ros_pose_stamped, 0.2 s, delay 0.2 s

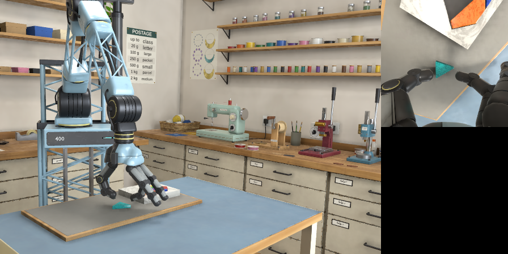R 686 132 901, 0 1 -100, 56 83 1, 47, tips 0 -37 158, 30 124 157, 0 34 160, -30 124 157. Camera 1848 -12 1254, -95 29 -11, 29 96 4
pose: {position: {x: 0.6862, y: 0.1316, z: 0.9008}, orientation: {x: 0.294, y: 0.956, z: 0.003, w: 0.001}}
gripper: {position: 0.0474}
thumb: {thumb_x: 0.0000, thumb_y: -0.0366, thumb_z: 0.1579}
index: {index_x: 0.0303, index_y: 0.1244, index_z: 0.1569}
middle: {middle_x: 0.0000, middle_y: 0.0341, middle_z: 0.1597}
ring: {ring_x: -0.0303, ring_y: 0.1244, ring_z: 0.1569}

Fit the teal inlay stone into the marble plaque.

pose: {position: {x: 0.6835, y: 0.1347, z: 0.8842}, orientation: {x: 0.293, y: 0.956, z: 0.002, w: 0.002}}
gripper: {position: 0.0476}
thumb: {thumb_x: 0.0000, thumb_y: -0.0369, thumb_z: 0.1581}
index: {index_x: 0.0303, index_y: 0.1241, index_z: 0.1571}
middle: {middle_x: 0.0000, middle_y: 0.0342, middle_z: 0.1596}
ring: {ring_x: -0.0303, ring_y: 0.1245, ring_z: 0.1568}
